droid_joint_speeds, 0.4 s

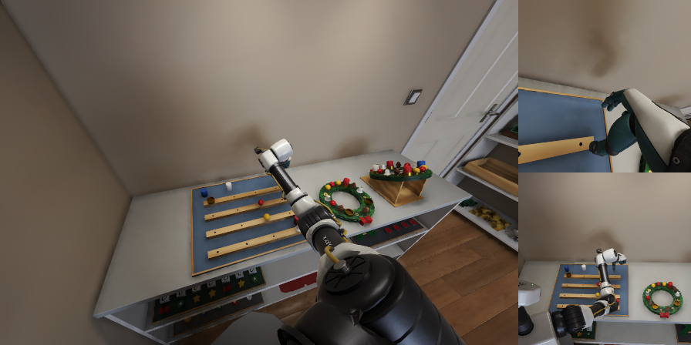R joints 31 39 72 9 -77 42, 519 -598 924, 0 -1 -100, 59 -81 1, 71, tips 15 4 125, 24 89 126, 7 90 125, -10 40 66, -21 39 59. Torso joints 359. Base. Camera 71 -64 1473, 58 -52 -63, -66 -75 2

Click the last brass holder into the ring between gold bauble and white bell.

[0.10, -0.53, 0.20, -0.55, -0.29, 0.12, 0.26, 0.000, 0.000, 0.000, 0.000, 0.000, 0.000, 0.000, 0.000, 0.000, 0.000, 0.000, 0.000, 0.000, 0.000, 0.000, 0.000, 0.000, 0.000, 0.000]
